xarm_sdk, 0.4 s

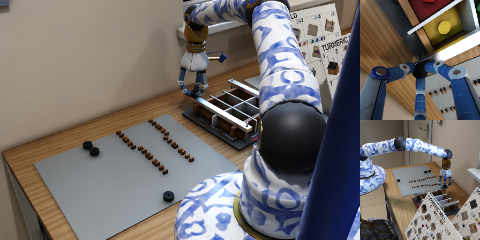R 565 -348 87, 0 0 -100, -37 93 -1, 20, tips 0 -18 146, 15 9 145, -16 10 146. Base. Camera -131 470 662, 57 -62 -54, -73 -68 1
arm.set_servo_cartesian([564.8, -347.8, 87.5, -179.7, 0.0, -158.1])
arm.set_gripper_position(120)
arm.move_thumb(0.0, -17.8, 145.5)
arm.move_index(15.4, 8.8, 145.4)
arm.move_middle(-15.6, 9.9, 146.0)
base.move(0.0, 0.0, 0.0)

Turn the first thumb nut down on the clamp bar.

arm.set_servo_cartesian([564.8, -347.9, 88.3, -179.7, 0.2, -209.5])
arm.set_gripper_position(29)
arm.move_thumb(0.0, 2.0, 134.6)
arm.move_index(-9.2, -4.7, 128.8)
arm.move_middle(10.7, -6.2, 127.6)
